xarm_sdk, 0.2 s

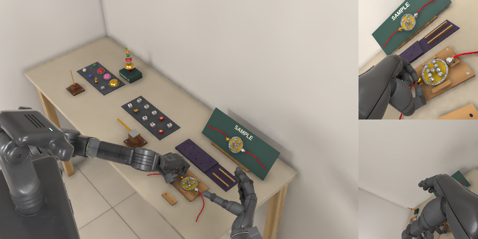R 464 -50 347, -28 94 17, 96 29 -5, 96, tips 15 -12 123, 21 106 124, 4 106 125, -13 107 122, -28 104 102. L 461 273 10, 11 2 -99, -95 -29 -11, 3, tips 17 -33 106, 19 -59 105, 7 -43 74, -10 -40 66, -22 -39 59. Camera 115 -667 1228, 26 69 -68, 92 -39 -4
right.set_servo_cartesian([464.5, -50.4, 346.8, -15.9, -79.7, -57.3])
right.set_gripper_position(850)
right.move_thumb(14.9, -12.0, 123.1)
right.move_index(21.1, 105.6, 124.2)
right.move_middle(3.9, 106.3, 125.3)
right.move_ring(-12.5, 106.7, 121.6)
right.move_little(-28.1, 104.4, 102.2)
left.set_servo_cartesian([461.2, 273.4, 9.6, -173.5, -0.8, -72.9])
left.set_gripper_position(29)
left.move_thumb(17.3, -32.8, 106.1)
left.move_index(18.7, -59.0, 104.5)
left.move_middle(6.6, -43.1, 74.2)
left.move_ring(-9.7, -39.9, 66.3)
left.move_little(-21.6, -39.2, 59.3)

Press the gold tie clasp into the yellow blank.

right.set_servo_cartesian([465.2, -50.0, 346.9, -16.2, -79.8, -57.0])
left.set_servo_cartesian([457.4, 272.3, 10.3, -175.1, -0.2, -73.0])
left.set_gripper_position(196)
left.move_thumb(16.3, -21.8, 107.1)
left.move_index(14.7, -80.0, 111.5)
left.move_middle(6.6, -43.2, 74.4)
left.move_ring(-9.8, -39.9, 65.9)
left.move_little(-21.0, -39.2, 58.5)
